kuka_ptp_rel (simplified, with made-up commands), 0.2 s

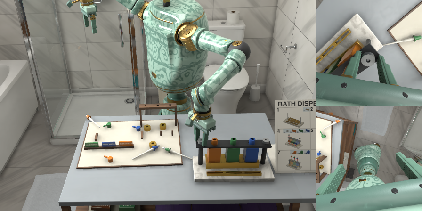R joints 135 27 -102 90 -96 119 -159, 443 -118 419, -1 0 -100, 0 -100 0, 110. L joints 62 103 -74 85 -106 87 -36, 280 664 146, 0 -1 -100, 14 -99 1, 35. Torso joints 360. Base. Camera 945 1614 1032, -38 -76 -53, -88 47 -3

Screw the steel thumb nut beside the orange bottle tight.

R: PTP_REL {A1 0.00, A2 0.04, A3 0.01, A4 0.06, A5 0.00, A6 -0.01, A7 0.04}
L: PTP_REL {A1 -0.34, A2 -0.09, A3 0.22, A4 -0.12, A5 -0.02, A6 0.10, A7 25.20}
